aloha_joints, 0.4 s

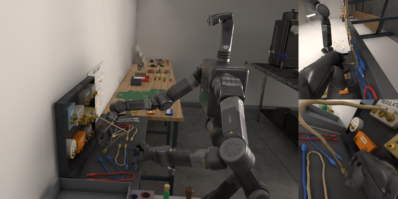R joints 50 1 -46 56 57 -52 -19, 570 89 863, -3 22 -98, 63 77 15, 10, tips 18 29 106, 18 65 108, 6 44 74, -10 40 66, -21 39 60. L joints 2 63 -38 112 -35 9 21, 417 217 875, 85 -14 -51, 5 98 -19, 13, tips 18 -27 106, 17 -67 108, 6 -44 74, -10 -40 66, -21 -39 59. Torso joints 352. Base. Camera 326 1339 1513, 2 -96 -29, -100 -3 4
[0.040, 1.108, -0.655, 1.955, -0.614, 0.158, 0.366, 0.14, 0.018, -0.027, 0.106, 0.017, -0.067, 0.108, 0.006, -0.044, 0.074, -0.010, -0.040, 0.066, -0.021, -0.039, 0.059, 0.872, 0.019, -0.808, 0.983, 0.986, -0.912, -0.332, 0.10, 0.018, 0.029, 0.106, 0.018, 0.065, 0.108, 0.006, 0.044, 0.074, -0.010, 0.040, 0.066, -0.021, 0.039, 0.060, 0.352, 0.000, 0.000, 0.000]

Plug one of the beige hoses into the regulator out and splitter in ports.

[0.041, 1.108, -0.656, 1.955, -0.614, 0.157, 0.367, 0.14, 0.018, -0.027, 0.106, 0.017, -0.067, 0.108, 0.006, -0.044, 0.074, -0.010, -0.040, 0.066, -0.021, -0.039, 0.059, 0.845, 0.005, -0.823, 0.985, 0.968, -0.887, -0.336, 0.10, 0.018, 0.029, 0.106, 0.018, 0.064, 0.108, 0.006, 0.044, 0.074, -0.010, 0.040, 0.066, -0.021, 0.040, 0.059, 0.352, 0.000, 0.000, 0.000]
